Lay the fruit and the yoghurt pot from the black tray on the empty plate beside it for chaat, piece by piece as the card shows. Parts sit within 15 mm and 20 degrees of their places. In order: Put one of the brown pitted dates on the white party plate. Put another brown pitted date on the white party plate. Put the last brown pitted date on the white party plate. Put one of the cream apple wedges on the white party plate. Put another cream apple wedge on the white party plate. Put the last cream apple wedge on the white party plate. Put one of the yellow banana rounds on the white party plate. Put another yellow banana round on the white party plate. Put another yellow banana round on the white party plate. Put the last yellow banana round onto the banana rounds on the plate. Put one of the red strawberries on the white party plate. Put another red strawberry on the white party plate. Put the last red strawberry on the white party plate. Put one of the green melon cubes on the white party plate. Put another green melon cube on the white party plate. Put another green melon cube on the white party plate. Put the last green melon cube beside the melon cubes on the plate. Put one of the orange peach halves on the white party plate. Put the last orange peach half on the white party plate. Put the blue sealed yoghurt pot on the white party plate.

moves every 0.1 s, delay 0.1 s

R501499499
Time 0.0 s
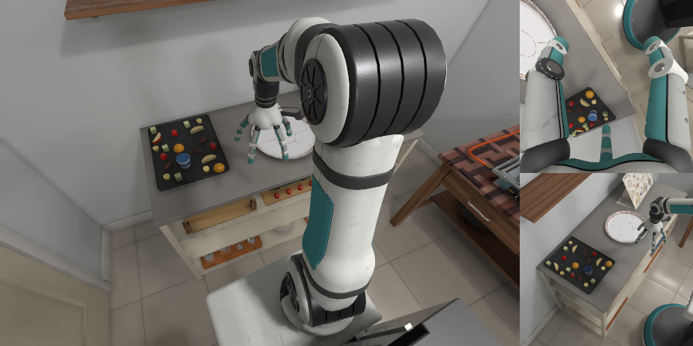C553 R503640384500600500410500457158t500410647i585472647m553573647r447573647l415472647e523534295

Ri502499499l498499499
Ri510497495l490497495
Ri519494489l481494489
Ri518494489l482494489
Ri516495489l484495489
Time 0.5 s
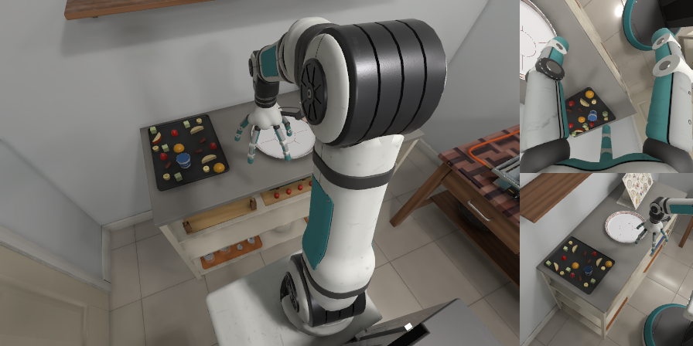C553 R503640384500600500410500457158t500410647i594469642m553573647r447573647l406469642e523534295

Ri512496491l488496491
hold
hold
hold
R501502499
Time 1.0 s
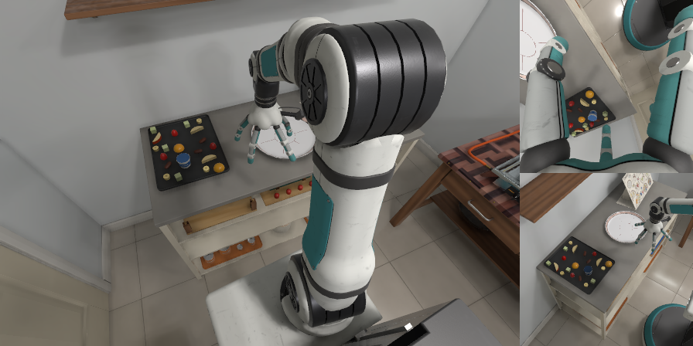C553 R503640384500600500410500457158t500410647i613463629m553573647r447573647l387463629e523534295

R501509499e500509500
R501517499e500518500
R501522499e500522500
R501524500e500521502
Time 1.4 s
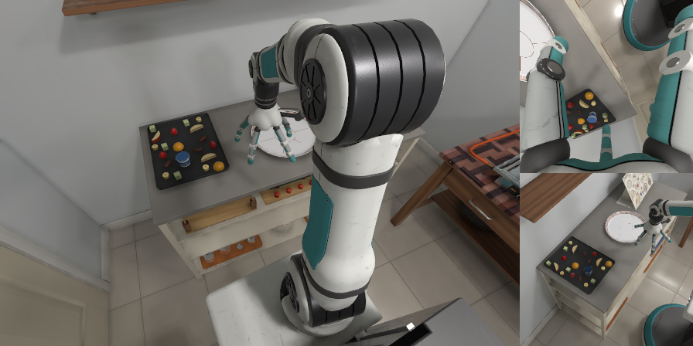C553 R503641384500600500410500457158t500410647i613463629m553573647r447573647l387463629e523534295

R501521500e500520501
R501519500e500520500
R501516499e500520498
R501509499e501516497
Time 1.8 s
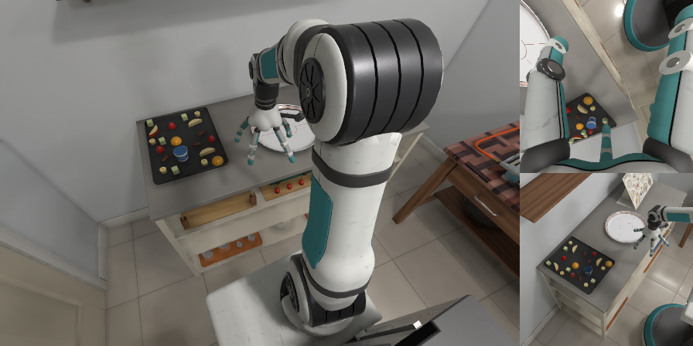C553 R503642384500600500410500457158t500410647i613463629m553573647r447573647l387463629e523534295

hold
hold
hold
hold
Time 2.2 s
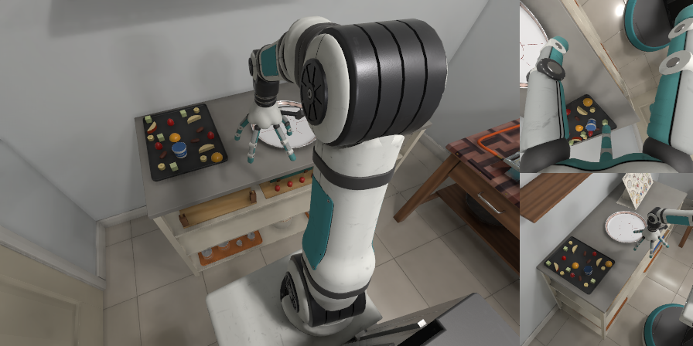C553 R503640384500600500410500457158t500410647i613463629m553573647r447573647l387463629e523534295

hold
R493501498500502500500t500504500m498497500r502497500
R484503497500504500500t500507500m496494500r504494500
R472508495500506501500t500510500m495492500r505492500
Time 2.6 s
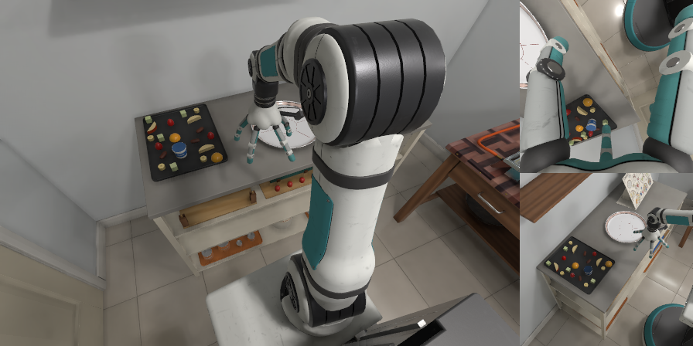C553 R501641384500600500409500458158t500411647i613463629m552572647r448572647l387463629e523534295

R462515494500509501500t500510500m494492500r506492500
R458523494500512500500t500509500m494492500r506492500
R458528494500513500500t500507500m494492500r506492500
R460531494501513501500t500505500m494491500r506491500
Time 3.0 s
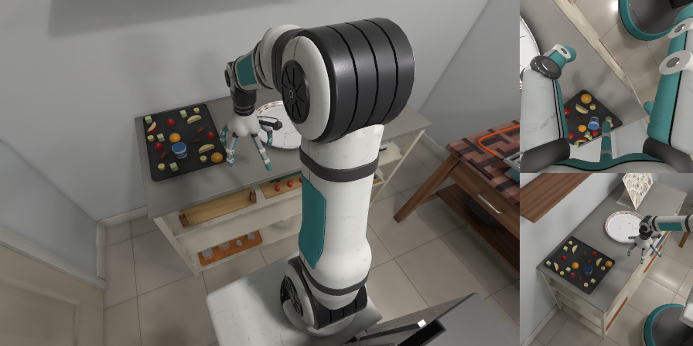C553 R486647382500600500404500471137t500424647i613463629m545562647r455562647l387463629e518536299

R462532494501514501500t500505500m494491500r506491500
R462532494500514501500t500506500m493491500r507491500
R461531495500514501500t500507500m493491500r507491500
R459529494500514501500t500508500m493491500r507491500
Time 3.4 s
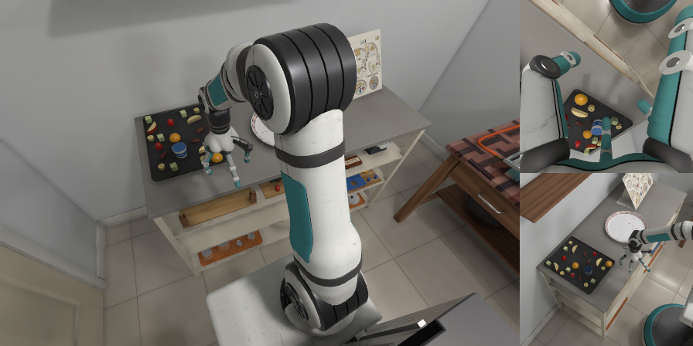C553 R468662380500600500400500492115t500431647i613463629m538551647r462551647l387463629e509540307

R458526494500513501500t500508500m493491500r507491500
R460519494500512501500t500508500m493491500r507491500
R463512494500510501500t500508500m493491500r507491500
R469507495501508501500t500508500m493490500r507490500
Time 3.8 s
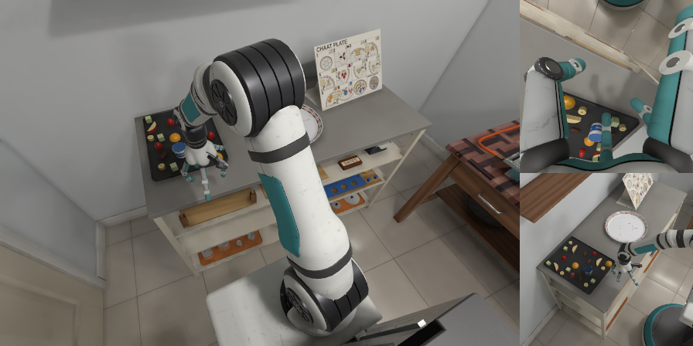C553 R449674377500600500401500513090t500441647i613463629m529541647r471541647l387463629e498548313

R475504496501506501500t500509500m493490500r507490500
R485504497500503501500t500510500m493490500r507490500
R494505499500502500500t500511500m493490500r507490500
R499503499t500511499m496495499r504495499
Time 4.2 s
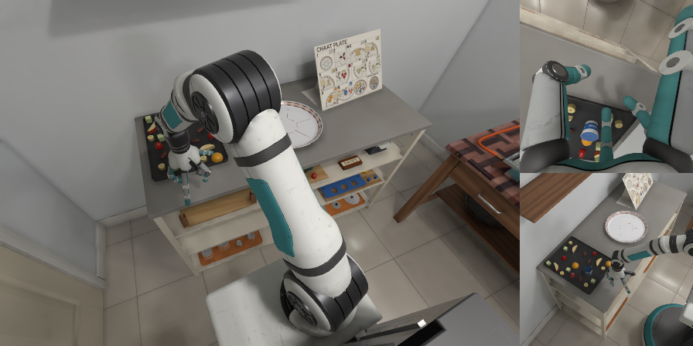C553 R438676376500600500402500522068t500450647i613463629m522531647r478531647l387463629e491551315

R500500499t500511499m497496499r503496499
R501499500500500501500t500511500
Rt500504500
Rt500502499i499500501m497496499r503496499l501500501
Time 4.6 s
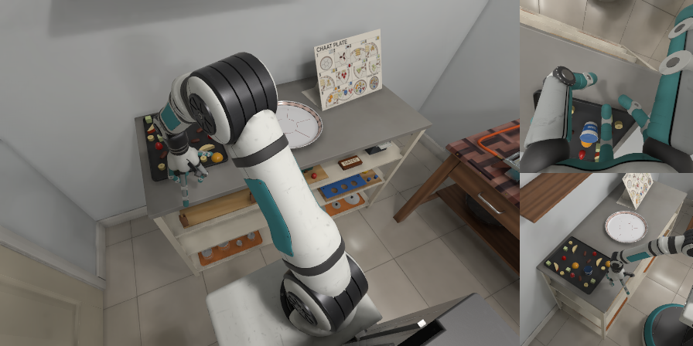C553 R437678376500600500403500523045t500466646i613463629m517523646r483523646l387463629e490552315

Rt500501500i500500499m500499500r500499500l500500499
Rt500504500
R502498499
R503498499t500501500i502500498m500500501r500501500
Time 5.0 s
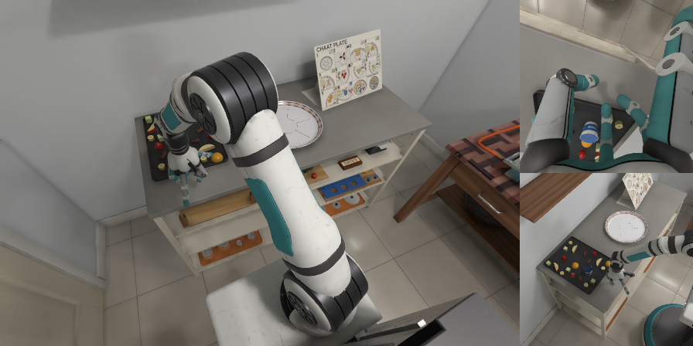C553 R437678376500600500403500523040t500469646i611464631m516521646r484521646l389464631e491552315

Rt500503499i502500498m497497499r503497499l498500498
Rt500501500i504499497m500501500r500501500l496499496
R501499499m500500499r500499500l496499496
Rt500500501m502502501r499502501l496499496
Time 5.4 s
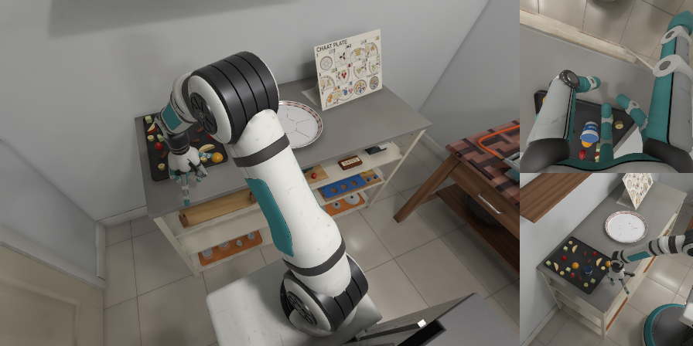C553 R437678375500600500403500523036t500472646i609465633m515520646r485520646l392465633e491552315

Rr499501501 B502501500
B508502500
B516505500
Rl494498494 B525508500
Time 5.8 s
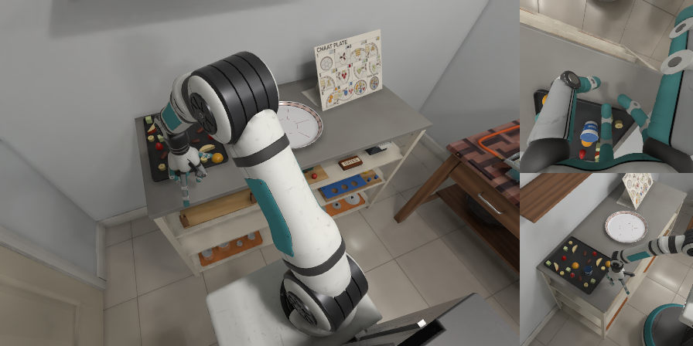C553 R437677376500600500403500523039t500472647i613464629m516522647r484522647l392465633e490552316

B532510500
Rl496498496 B538511500
Rl496498496 B543513500
B546514501
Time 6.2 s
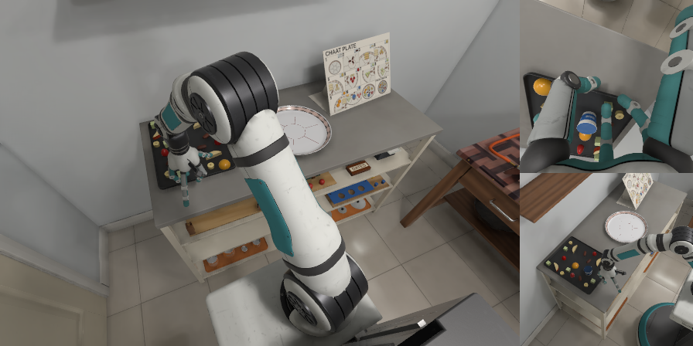C553 R437678376500600500403500523039t500472647i613464629m516522647r484522647l390464632e490552316

B547515501
B548515500
Rl498500498 B547514500
B544513500
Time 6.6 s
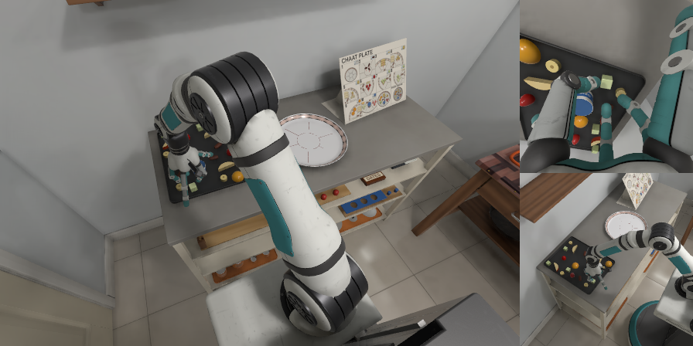C553 R437678375500600500403500523039t500472647i613464629m516522647r484522647l388463630e491552315

B539512500
B533510500
Rl497499497 B526508500
B518506500
